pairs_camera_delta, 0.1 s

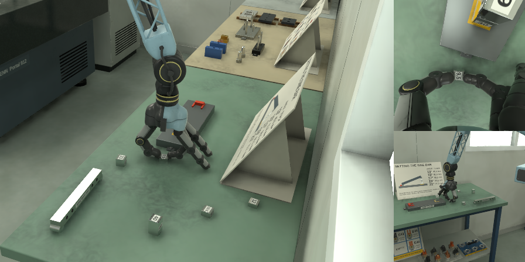R -92 73 1246, -8 86 50, 99 11 -3, 17, tips 0 -23 158, 30 122 159, 0 18 159, -30 119 162. Base. Camera 709, 8 -86 -51

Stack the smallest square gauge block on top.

position x=+0 y=-1 z=-1 grip=-15 thumb thumb_x=+0 thumb_y=+2 thumb_z=-1 index index_x=+0 index_y=-8 index_z=+6 middle middle_x=+0 middle_y=-4 middle_z=-1 ring ring_x=+0 ring_y=-2 ring_z=+1 | base forward=+0 left=+0 turn_left=+0.0
